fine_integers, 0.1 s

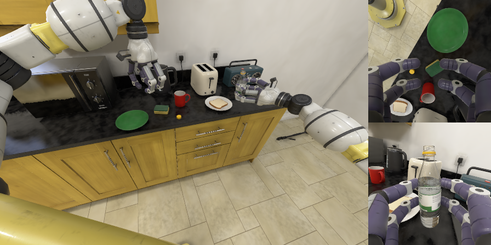R 1057 -199 1047, 61 79 -6, 78 -59 18, 51, tips 29 -38 234, 29 39 234, -29 39 234, -29 -38 234. L 751 341 1126, 0 0 -100, 50 87 0, 45, tips 29 36 211, 29 -35 211, -29 -35 211, -29 35 211. Camera 154 17 1450, 74 15 -66, 20 -98 0
105683,-19865,104708,-17031,-10365,-17463,5139,2944,-3827,23380,2948,3872,23384,-2948,3858,23385,-2948,-3849,23395,75144,34137,112556,-8079,-30354,25,4533,2948,3574,21054,2948,-3519,21068,-2948,-3521,21068,-2948,3522,21066

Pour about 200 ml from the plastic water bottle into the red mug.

105276,-17707,106132,-16326,-12230,-16929,3684,2948,-2042,22836,2948,1205,22544,-2948,1194,22546,-2948,-1164,22552,75095,34196,112565,-8073,-30366,44,4546,2948,3575,21045,2948,-3553,21052,-2948,-3555,21051,-2948,3557,21049
